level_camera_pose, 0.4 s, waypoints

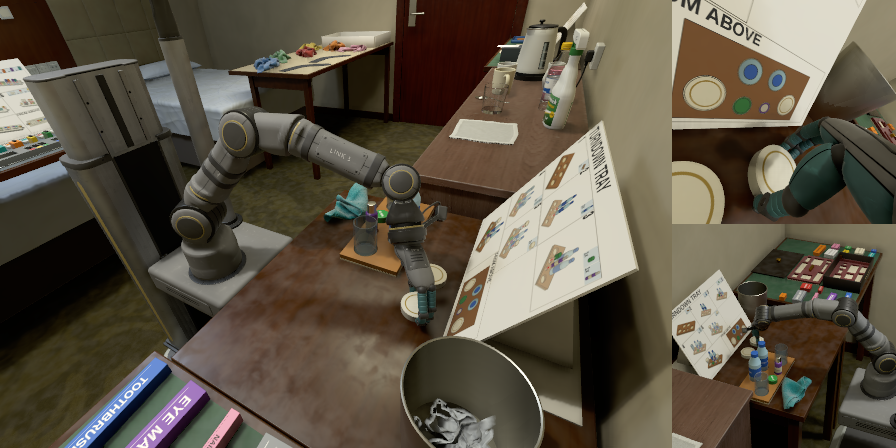R 119 465 392, 0 100 0, 11 0 -99, 53, tips 13 7 104, 18 73 105, 3 73 105. Base. Camera 481, -4 58 81, 100 7 0
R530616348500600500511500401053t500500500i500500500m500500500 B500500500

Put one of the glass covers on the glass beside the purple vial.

R526599355500600500547500412038t501511499i499491500m500497500
